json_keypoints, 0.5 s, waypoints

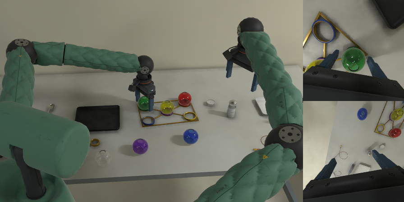R 909 106 292, 0 0 -100, 0 100 0, 110. L 749 499 27, 0 0 -100, 0 100 0, 87. Camera -62 -555 1030, 51 62 -60, 78 -63 0
{"right": {"points": [909.3, 105.9, 411.7, 909.1, 40.6, 291.8, 909.2, 170.6, 291.5]}, "left": {"points": [748.7, 499.5, 147.0, 749.0, 552.7, 26.9, 749.0, 445.9, 27.1]}}

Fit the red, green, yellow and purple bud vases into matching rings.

{"right": {"points": [908.9, 106.0, 411.8, 908.7, 40.8, 291.9, 908.8, 170.8, 291.8]}, "left": {"points": [748.6, 499.0, 162.8, 748.9, 552.4, 42.8, 748.9, 445.5, 42.8]}}
